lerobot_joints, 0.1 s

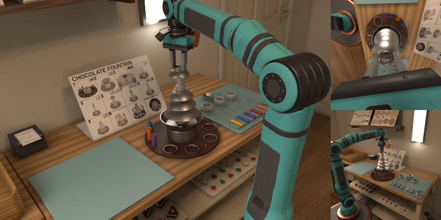R joints 26 -9 93 0 96 64, 508 -218 329, 0 1 -100, 100 0 0, 39. Camera -136 676 729, 56 -69 -47, -79 -61 -5
{"j1.pos": 26.1, "j2.pos": -8.7, "j3.pos": 92.9, "j4.pos": 0.3, "j5.pos": 96.0, "j6.pos": 64.0, "grip.pos": 35}

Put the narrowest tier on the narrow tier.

{"j1.pos": 26.9, "j2.pos": -8.4, "j3.pos": 93.5, "j4.pos": -0.1, "j5.pos": 95.0, "j6.pos": 63.1, "grip.pos": 27}
